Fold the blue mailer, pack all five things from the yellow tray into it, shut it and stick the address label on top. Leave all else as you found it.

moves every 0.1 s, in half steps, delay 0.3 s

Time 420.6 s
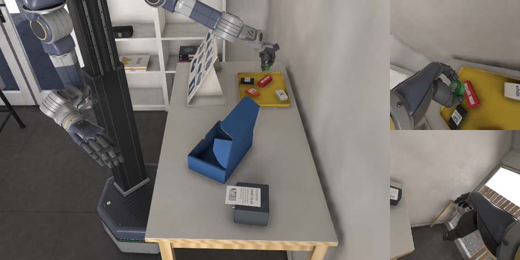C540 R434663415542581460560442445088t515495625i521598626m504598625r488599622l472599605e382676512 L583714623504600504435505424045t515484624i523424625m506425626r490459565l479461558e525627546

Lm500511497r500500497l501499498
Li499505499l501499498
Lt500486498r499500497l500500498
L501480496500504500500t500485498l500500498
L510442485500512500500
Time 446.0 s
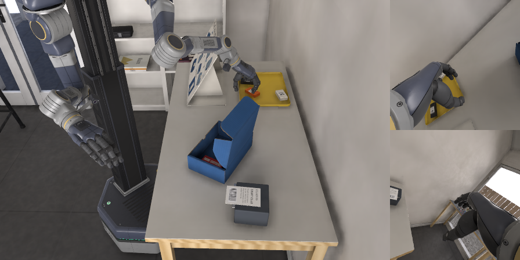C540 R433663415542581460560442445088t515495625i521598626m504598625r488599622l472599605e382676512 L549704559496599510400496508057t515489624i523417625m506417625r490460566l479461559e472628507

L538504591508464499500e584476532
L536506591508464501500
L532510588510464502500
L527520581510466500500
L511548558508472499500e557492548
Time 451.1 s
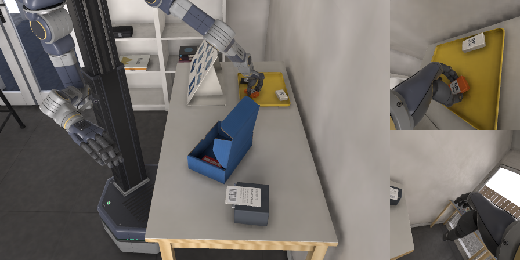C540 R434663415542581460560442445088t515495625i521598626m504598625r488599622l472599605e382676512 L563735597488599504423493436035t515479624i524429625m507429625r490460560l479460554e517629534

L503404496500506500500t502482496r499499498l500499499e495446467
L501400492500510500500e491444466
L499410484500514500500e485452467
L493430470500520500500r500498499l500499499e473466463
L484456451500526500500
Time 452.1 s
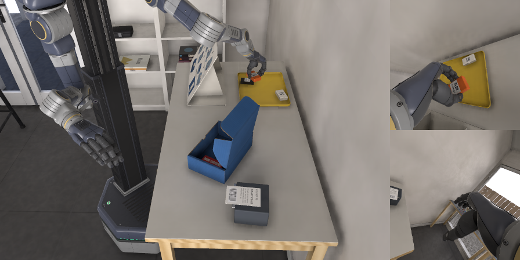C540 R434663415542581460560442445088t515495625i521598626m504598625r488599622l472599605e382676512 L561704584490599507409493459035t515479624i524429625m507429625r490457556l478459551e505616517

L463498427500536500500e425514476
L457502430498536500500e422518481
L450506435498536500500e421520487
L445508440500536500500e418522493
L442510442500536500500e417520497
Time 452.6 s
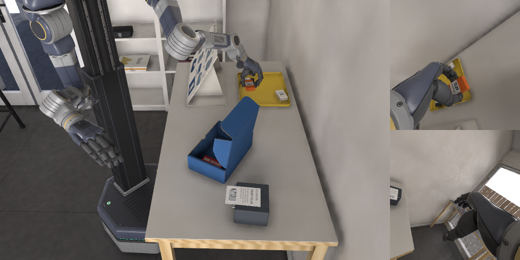C540 R433663415542581460560442445088t515495625i521598626m504598625r488599622l472599605e382676512 L552703563492599510401493492035t515479624i524429625m507429625r490457556l478459551e484621507

L440510442500536502500
L440510442500536502500
L441512440498534502500
L443512436498532500500e427498511
L449512429500524500500
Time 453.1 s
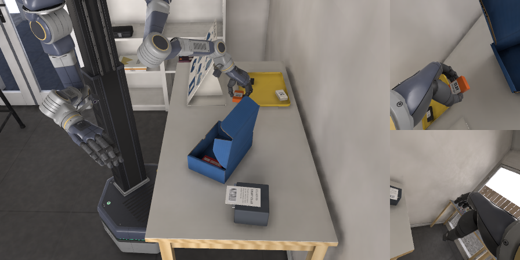C540 R433663415542581460560442445088t515495625i521598626m504598625r488599622l472599605e382676512 L537705546496599513404493526035t515479624i524429625m507429625r490457556l478459551e461626505

L453512417500516502500
L456512410500510502500
L456512408500508500500e462448498
L462516411498508500500e476454496
L470526420498506500500e494474497
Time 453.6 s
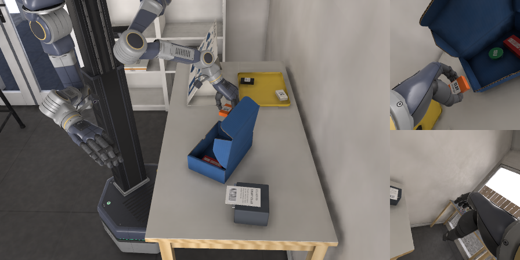C540 R433663415542581460560442445088t515495625i521598626m504598625r488599622l472599605e382676512 L523709525498599513413492548035t515479624i524429625m507429625r490457556l478459551e441624507

L487548441500504500500e508508499
L506574464e522546503
L515582484e527564508
L513568494e520556511
L506552499e512544512
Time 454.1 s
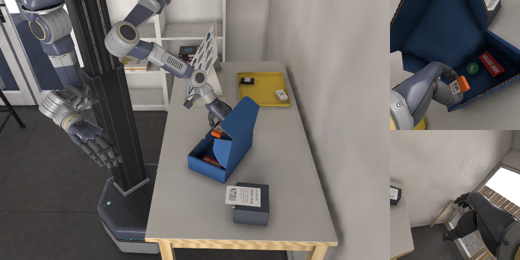C540 R433663415542581460560442445088t515495625i521598626m504598625r488599622l472599605e382676512 L516718504499599513415493553035t515479624i524429625m507429625r490457556l478459551e436616507

L502542502e508536511
L500528502
L500512502
hold
hold
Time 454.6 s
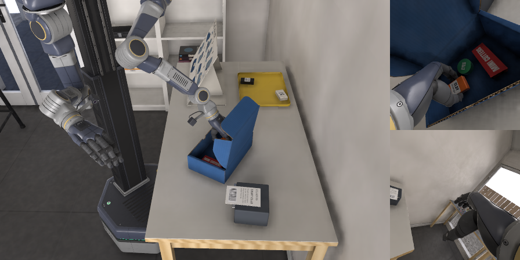C540 R433663415542581460560442445088t515495625i521598626m504598625r488599622l472599605e382676512 L518735503499599513415492553035t515479624i524429625m507429625r490457556l478459551e441630510

Lt502486497i499507498m499506498
Lt501495500i500502500m500502500
Lt500501500i500499500m500499500
Lt500502500i500498500m500498500
Lt500503500i500496500m500496500
Lt500503500i500495500m500496500
Lt500503500i500492500m500495500r500502504l500501503
Li500491501
Lt500501500r500502507l501502506
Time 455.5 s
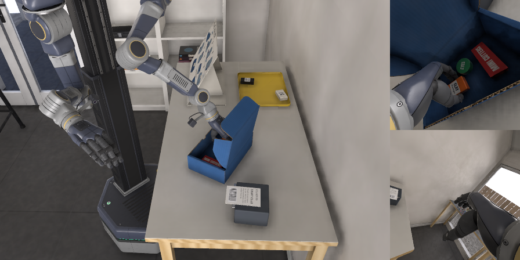C540 R433663415542581460560442445088t515495625i521598626m504598625r488599622l472599605e382676512 L518736502499599513415493553040t515482625i523428625m507427625r490457556l478459551e441631510

Li501493501r500500504l501501503
Lr500500504
Li501494500l500500502
L500498502i501494500r500500502l500500503
L500474498500502500500i501494500r500500502l500500502
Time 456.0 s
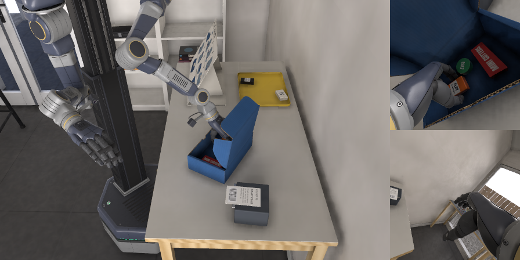C540 R433663415542581460560442445088t515495625i521598626m504598625r488599622l472599605e382676512 L518735502500599512415493553048t515485625i523423625m507422625r490459562l479461556e441631510

L498446498500504500500i500498500r500501501l500500502
L489422504i500503500r500501501
L483410516i499505500
L492416535500498500500l501500500e483440489
L505434558502496500500i500502500
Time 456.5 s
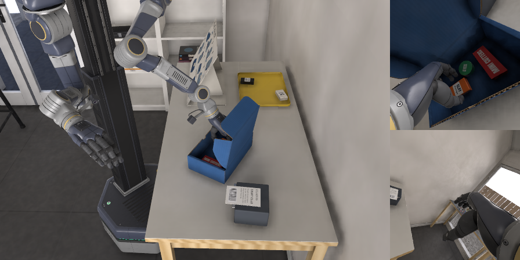C540 R433663415542581460560442445088t515495625i521598626m504598625r488599622l472599605e382676512 L518730502500599512416493554051t515485625i524417625m507422625r490459566l478461559e439627509

L526458579502492502500
L542474594500490502500
L547480601500488502500e545538495
L547480599502486500500e556532493
L548482591502480500500e564522490
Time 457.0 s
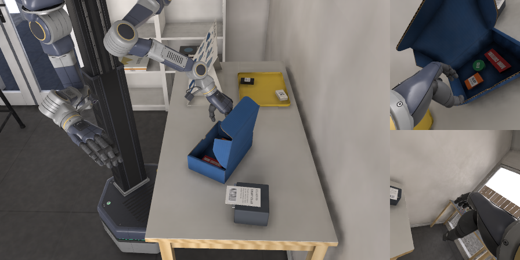C540 R433663415543581460560442445088t515495625i521598626m504598625r488599622l472599605e382676512 L518710513500599513415493551049t515485625i524422625m507422625r490460566l479461560e435616507

L548482579502474500500e571508489
L549484571502468500500e577490486
L553486563504464501500
L553486561504462501500
L551484559504462501500
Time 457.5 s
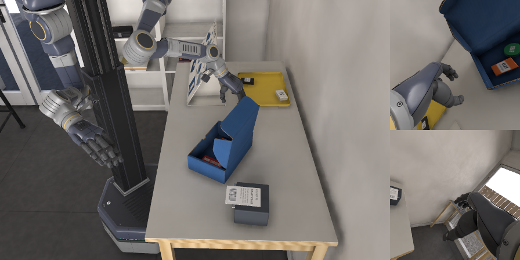C540 R433663415542581460560442445088t515495625i521598626m504598625r488599622l472599605e382676512 L531705538496599514407492536049t515485625i524422625m507422625r490460566l479461560e451624505

L551484559504462501500e591458502
L551484559502462500500e596452509
L551484561504462501500
L549486563504462501500
L542488564504462501500
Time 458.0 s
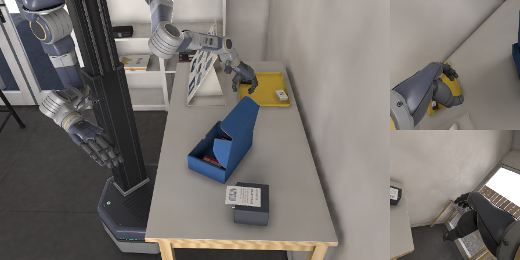C540 R433663415542581460560442445088t515495625i521598626m504598625r488599622l472599605e382676512 L545701555490598514401490501049t515485625i524422625m507422625r490460566l479461560e474615503

L536492569504462501500
Re504500499 L527496573504462501500e576462543
L516500576504462501500e568474545
L512502577504462501500
L507504580504462501500
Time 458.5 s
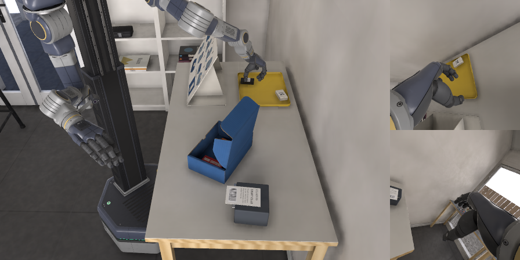C540 R433663415542581460560442445088t515495625i521598626m504598625r488599622l472599605e382676512 L558698572484598512407489465049t515485625i524422625m507422625r490460566l479461560e498603511

L505504582504462501500
L505504580504462501500
L505504580504462501500
L505504582504462501500e532544542
L505504582502462500500
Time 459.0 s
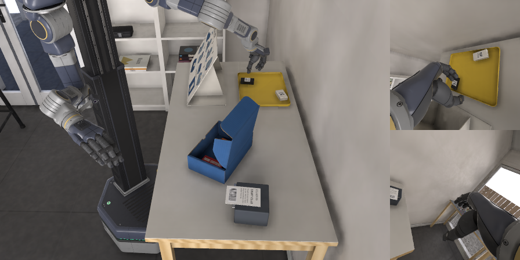C540 R433663415542581460560442445088t515495625i521598626m504598625r488599622l472599605e382676513 L561699593479597509425490434049t515485625i524422625m507422625r490460566l479461560e512604521

L506508578502462500500
L501520571504464501500
L494536560504466501500
L487562542502470500500e508558548
L479580527502476500500e498560540
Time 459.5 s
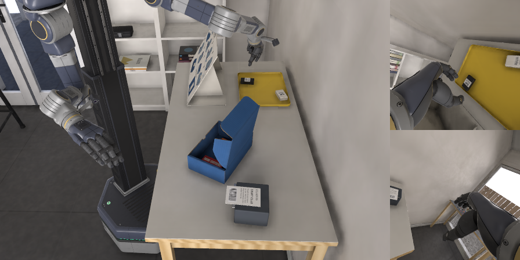C540 R434663415542581460560442445088t515495625i521598626m504598625r488599622l472599605e382676512 L563701615475597503454491412049t515485625i524422625m507422625r490460566l479461560e521616533

L484556514502486498500e495540521
L491518503
hold
hold
hold
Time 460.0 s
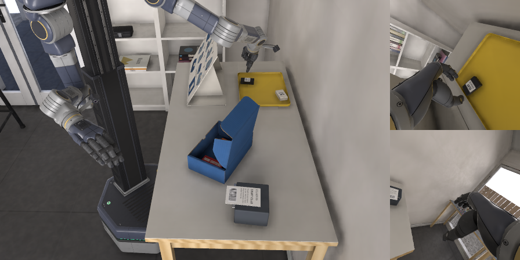C540 R434663415542581460560442445088t515495625i521598626m504598625r488599622l472599605e382676512 L560716625474597499477493403049t515485625i524422625m507422625r490460566l479461560e523631545

hold
L500498502
hold
L500496500
hold
L498498500
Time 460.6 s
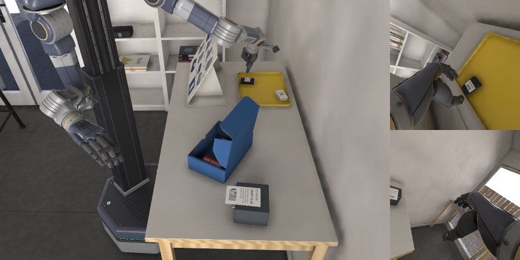C540 R434663415542581460560442445088t515495625i521598626m504598625r488599622l472599605e382676512 L560716625475597499477493403049t515485625i524422625m507422625r490460566l479461560e523631544

hold
L498510502500498500500t500504500i500496500m500496500
L500528502500496500500
L502542502500494500500
L504544501500494500500
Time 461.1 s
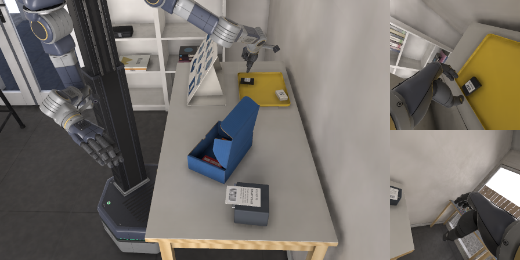C540 R434663415542581460560442445088t515495625i521598626m504598625r488599622l472599605e382676512 L561716625475597499477493403049t515485625i524421625m507421625r490460566l479461560e523631544

L502542500500494500500
L500540500
L498538502e497518522
L498536502
L498526500
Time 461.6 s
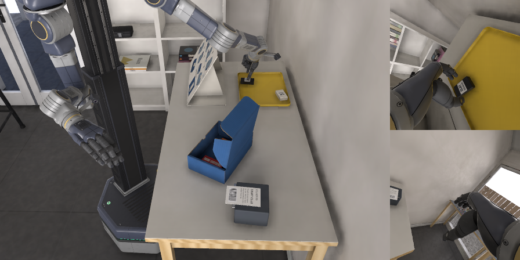C540 R434663415542581460560442445088t515495625i521598626m504598625r488599622l472599605e382676512 L562728625474597498482493402056t515489625i524418625m507418625r490460566l479461560e521638550

L498512500
hold
Li500499500
hold
Lt500494500i500505500m500505500
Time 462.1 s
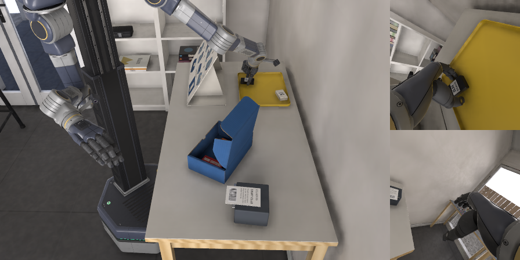C540 R434663415542581460560442445088t515495625i521598626m504598625r488599622l472599605e382676512 L562735625474597498482493402056t515489625i524418625m507418625r490460566l479461560e520643554

Lt500495500
Lt500495500i500505500m500505500
Lt500496500i500505500m500505500
Lt500496500i500505500m500505500
Lt500496500i500505500m500505500
Lt500495500i500505500m500505500
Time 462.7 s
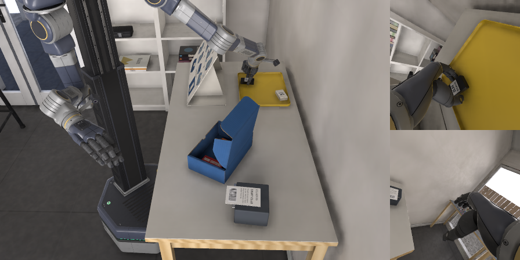C540 R434663415542581460560442445088t515495625i521598626m504598625r488599622l472599605e382676512 L562735625474597498482493402046t515484625i524422625m507423625r490460566l479461560e520643554

Lt500495500i500505500m500502500
Lt500498500i500501500
Lt500492498i500503499m500503499r500500499l500500499
Lt501485497i499506499m499507498r500500497l500500497
Lt501482495i499508498m499508497
Lt501483496r500500497l501500497
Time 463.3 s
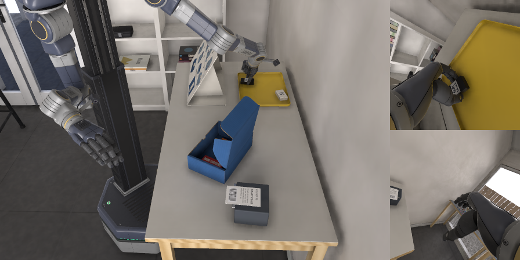C540 R434663415542581460560442445088t515495625i521598626m504598625r488599622l472599605e382676512 L562735625474597498482493402038t515481625i524428626m507428625r490460566l479461560e520643554

Lt501482496i499510498m500510497r500500497
Lr500500497l501499498
Lr500500497l500500498
hold
L498480500r500499497l500500498
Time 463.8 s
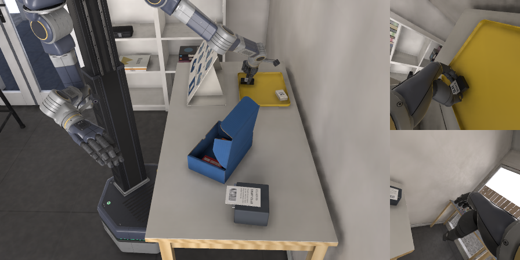C540 R434663415542581460560442445088t515495625i521598626m504598625r488599622l472599605e382676512 L562735625474597498482493402035t515479624i524428625m506429625r490460561l479461555e520643554

L500450498500502500500
L505420495500506500500e515452460
L507402493500510500500r499499499l500499499e517438456
L510396489500512500500e513432456
L508400485500514500500
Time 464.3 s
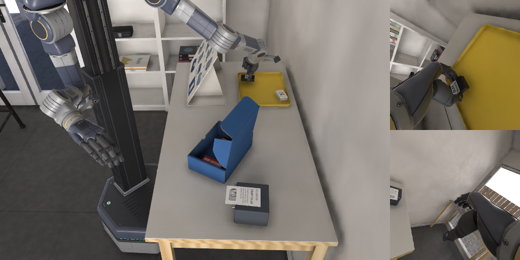C540 R434663415542581460560442445088t515495625i521598626m504598625r488599622l472599605e382676512 L562728625474597498481493402035t515479624i524429625m506429625r490459558l479460553e520640552

L506418475500518500500r500499499l500499499
L500442460500524500500
L495466442500530500500
L491484432500536500500e467466442
L490490425500538500500e466462446
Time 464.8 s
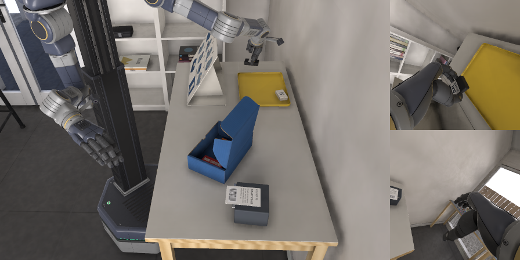C540 R434663415542581460560442445088t515495625i521598626m504598625r488599622l472599605e382676512 L565703620475597502467493406035t515479624i524429625m506429625r490458556l478459551e523624539

L488492425500536502500
L488494425500536502500
L490494425498536500500
L490492425498536500500
L489492427500538500500e467454468
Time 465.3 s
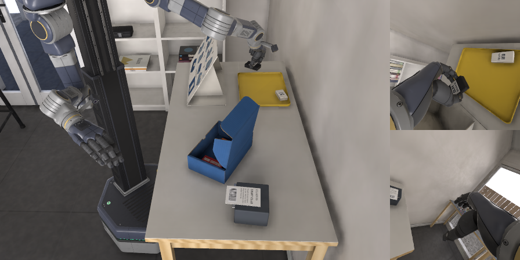C540 R434663415542581460560442445088t515495625i521598626m504598625r488599622l472599605e382676512 L563699601476597510438493422035t515479624i524429625m506429625r490458556l478458551e514614524

L487494427500538500500e472448475
L485496427500536500500e469460479
L481498430498536500500e456480471
L474500433498538500500e447502467
L467504438500538502500
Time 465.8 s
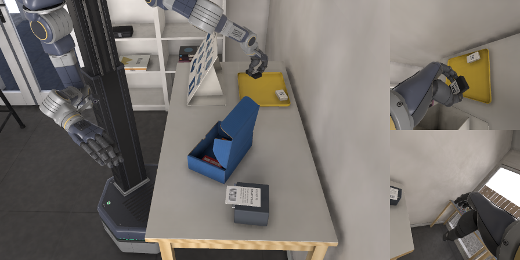C540 R433663415542581460560442445088t515495625i521598626m504598625r488599622l472599605e382676512 L561698580482597518414493449035t515479624i524429625m506429625r490458556l478458551e504603514

L459508443500538502500
L452510444500538500500
L450510445498536500500
L448512447498536500500
L450512447498538500500
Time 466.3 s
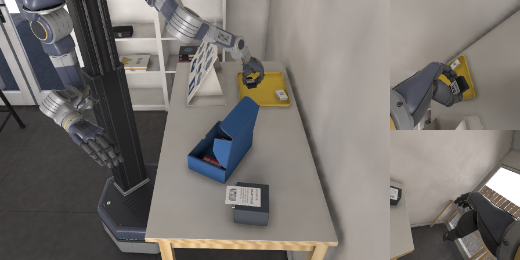C540 R433663415542581460560442445088t515495625i521598626m504598625r488599622l472599605e382676512 L553699563488597523402492482035t515479624i524429625m506429625r490458556l478458551e487605506

L450514447500538500500
L450514447500536500500e413532512
L448514447498536500500e418524517
L448514445498536502500e422522522
L449514441500532502500
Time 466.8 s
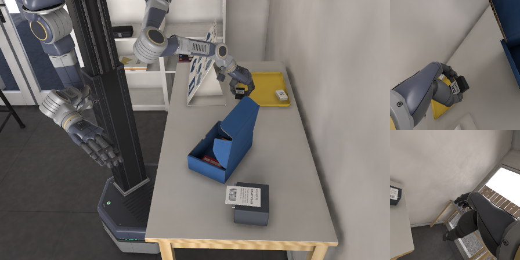C540 R433663415542581460560442445088t515495625i521598626m504598625r488599622l472599605e382676512 L539703547498597526402493517035t515479624i524429625m506429625r490458556l478458551e458621504

L450514431500526500500
L454514420500520500500
L455516412500514502500
L454518408500512502500e481446493
L456516406498510500500e491444491
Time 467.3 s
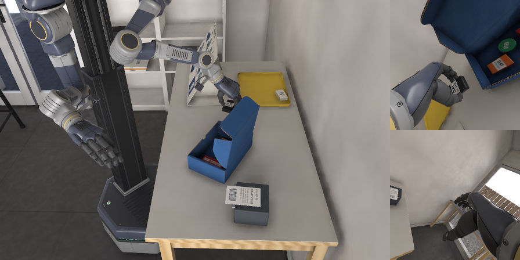C540 R433663415542581460560442445088t515495625i521598626m504598625r488599622l472599605e382676512 L526707530505597525411493545035t515479624i524429625m506429625r490458556l478458551e437625509

L468530420498508500500e508466489
L487552441500506500500
L502566464
L509564483
L509556497
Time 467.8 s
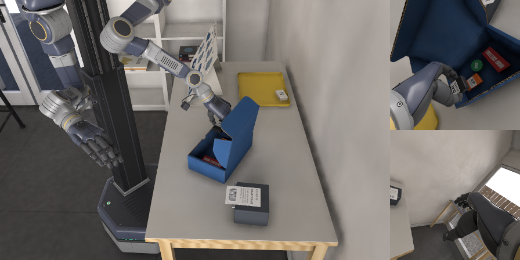C540 R433663415542581460560442445088t515495625i521598626m504598625r488599622l472599605e382676512 L516714506507597524416493554035t515479624i524429625m506429625r490458556l478458551e432613508

L504544501
L500530502
hold
hold
L500498502
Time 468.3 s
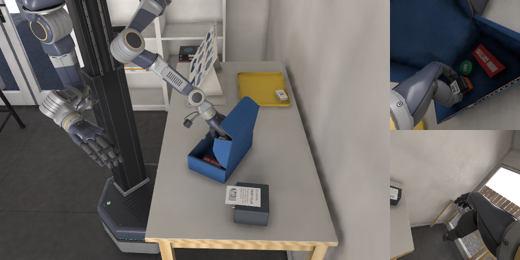C540 R433663415542581460560442445088t515495625i521598626m504598625r488599622l472599605e382676512 L518729502507597524416492554035t515479624i524429625m506429625r490458556l478458551e439622508

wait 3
L501498504
hold
L502500502
hold
hold
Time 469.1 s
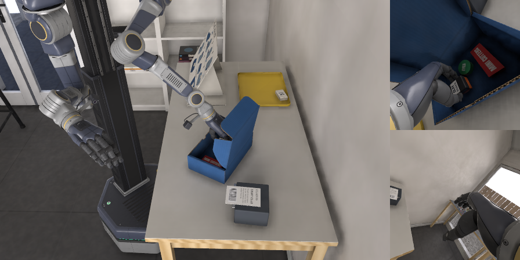C540 R433663415542581460560442445088t515495625i521598626m504598625r488599622l472599605e382676512 L517730502507597524416492554035t515479624i524429625m506429625r490458556l478458551e438624508

Lt502487498i499507499m500507498r500499500
Lt500496499i500502499m500502499
Lt500501500i500499500m500499500r500501500
Lt500502500i500498500m500498500r500501500
Lt500503500i500497500m500497500
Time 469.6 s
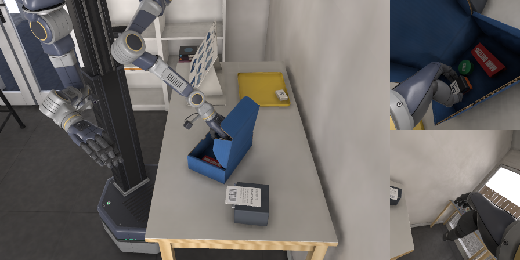C540 R433663415542581460560442445088t515495625i521598626m504598625r488599622l472599605e382676512 L518730502507597524416492554036t515479624i523429625m507429625r490457556l478458551e439624508

Lt500503500i500496500m500496500
Lt500503500i500495500m500495500r500500503l500501504
Lr500501504l500501503
Lr500501507l501502506
Ll500501503
Lr500500504l500500503
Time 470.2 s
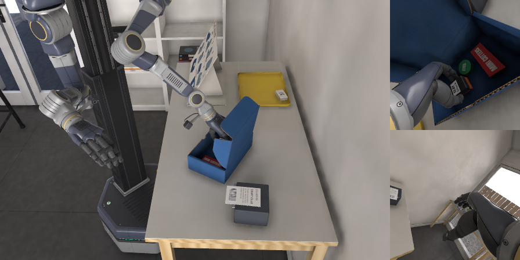C540 R433663415542581460560442445088t515495625i521598626m504598625r488599622l472599605e382676512 L518730502507597524416492554045t515484624i524423625m507424625r490458557l478459552e439624508

Ll500500502
L500494502r500500502l501501502
L502470502l501500501
L502442502l501500501
L495424515
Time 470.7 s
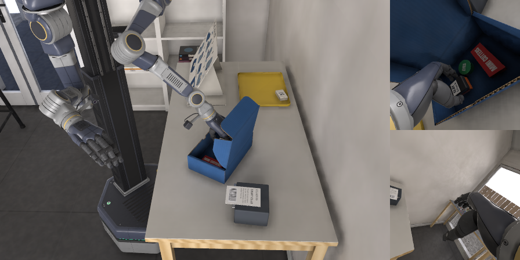C540 R433663415542581460560442445088t515495625i521598626m504598625r488599622l472599605e382676512 L518730502507597524416492554048t515485624i524422625m507422625r490459564l478460558e439624508

L493418533500498500500
L507434558498494498500
L527458581496490497500e484524512
L541472596496488497500
L545476598496488497500
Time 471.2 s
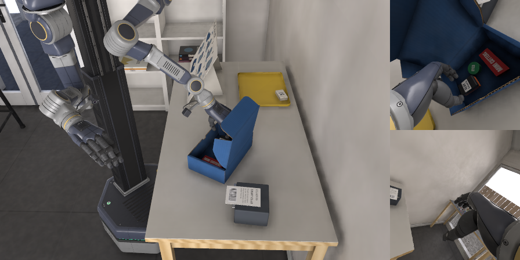C540 R433663415542581460560442445088t515495625i521598626m504598625r488599622l472599605e382676512 L517715505507597524416493554048t515485624i524422625m507422625r490459566l479461559e433614507

L544478592494486497500
L544478582494482497500
L542480566493476495500e544518491
L542482551491470492500e547502485
L542484541489468492500e548492481
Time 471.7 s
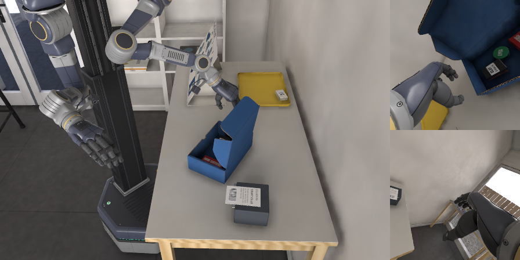C540 R433663415542581460560442445088t515495625i521598626m504598625r488599622l472599605e382676512 L527706528507598521410497544048t515485624i524422625m507422625r490459566l479461559e433626511

L543484535489466492500
L543484533489466492500
L541486535489466490500
L541486535489464490500
L541484533487464492500
